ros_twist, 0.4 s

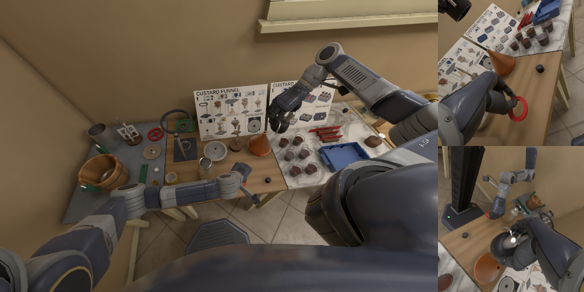R 447 -355 327, 0 0 -100, -26 97 0, 58, tips 15 11 125, 22 84 126, 4 83 125, -13 72 121, -28 76 109. L 323 -184 100, 8 -8 -99, -66 74 -11, 0, tips 15 -39 124, 17 -54 125, 6 -44 69, -10 -41 61, -21 -40 55. Base. Head -13 57. Camera 101 -15 768, 53 -12 -84, -22 -98 0

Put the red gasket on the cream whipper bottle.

right_twist: {linear: {x: 0.000, y: 0.000, z: 0.000}, angular: {x: 0.00, y: 0.00, z: 0.00}}
right_gripper: {position: 0.043}
right_thumb: {thumb_x: 0.000, thumb_y: 0.000, thumb_z: 0.000}
right_index: {index_x: 0.000, index_y: 0.000, index_z: 0.000}
right_middle: {middle_x: 0.000, middle_y: 0.000, middle_z: 0.000}
right_ring: {ring_x: 0.000, ring_y: 0.000, ring_z: 0.000}
right_little: {little_x: 0.000, little_y: 0.000, little_z: 0.000}
left_twist: {linear: {x: 0.000, y: 0.000, z: 0.000}, angular: {x: 0.00, y: 0.00, z: 0.00}}
left_gripper: {position: 0.000}
left_thumb: {thumb_x: 0.000, thumb_y: 0.000, thumb_z: 0.000}
left_index: {index_x: 0.000, index_y: 0.000, index_z: 0.000}
left_middle: {middle_x: 0.000, middle_y: 0.000, middle_z: 0.000}
left_ring: {ring_x: 0.000, ring_y: 0.000, ring_z: 0.000}
left_little: {little_x: 0.000, little_y: 0.000, little_z: 0.000}
cmd_vel: {linear: {x: -0.181, y: 0.114}, angular: {z: 0.200}}
head: {pan: 0.00, tilt: 0.00}
